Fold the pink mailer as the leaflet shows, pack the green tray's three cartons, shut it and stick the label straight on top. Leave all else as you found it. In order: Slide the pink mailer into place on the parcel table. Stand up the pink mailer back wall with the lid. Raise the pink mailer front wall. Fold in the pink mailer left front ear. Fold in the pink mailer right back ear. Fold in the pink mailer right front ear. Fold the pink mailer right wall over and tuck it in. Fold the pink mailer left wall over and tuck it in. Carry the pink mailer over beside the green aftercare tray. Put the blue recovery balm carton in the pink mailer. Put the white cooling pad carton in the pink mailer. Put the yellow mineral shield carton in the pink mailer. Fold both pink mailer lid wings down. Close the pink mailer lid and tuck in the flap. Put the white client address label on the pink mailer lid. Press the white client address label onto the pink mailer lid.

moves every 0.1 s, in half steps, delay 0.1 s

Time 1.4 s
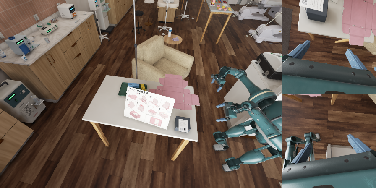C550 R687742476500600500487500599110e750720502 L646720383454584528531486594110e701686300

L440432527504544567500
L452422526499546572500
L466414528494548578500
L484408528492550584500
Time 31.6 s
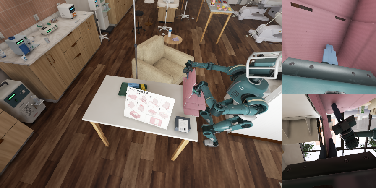C550 R624737503478516404597515480003e707748568 L625772468459591508411458518000e649716389

R504504500 L505494493
R504504500500500502500 L515472480502502498500
R506504501501500504500 L532466450508508497500
R508506499503500506500 L548472423517516494500
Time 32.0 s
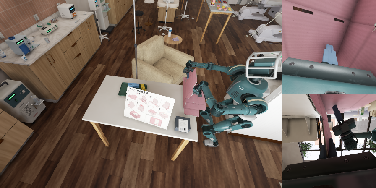C550 R625737503478515404596518480003e708748568 L626769466460591509410459518000e649715386

R521510495504500519500e523504513 L550484407521520495500
R535516492504498529500 L546490403521524495500e565510351
R541520491506498535500 L529490401521534497500e587514354
R541524491508498535500 L507492398520542500500e609516356
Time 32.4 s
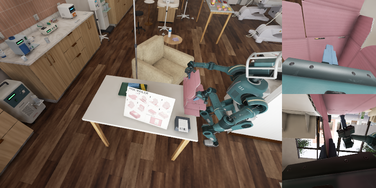C550 R629738502475515404593532481003e713749571 L636764448466590527412459525000e658716357

R539528491508498535500 L490496402520546502500
R539532493506498535500 L477496408518546504500
R535534492506500535500 L463496425520538502500
R533538492506500535500 L453496442523524497500
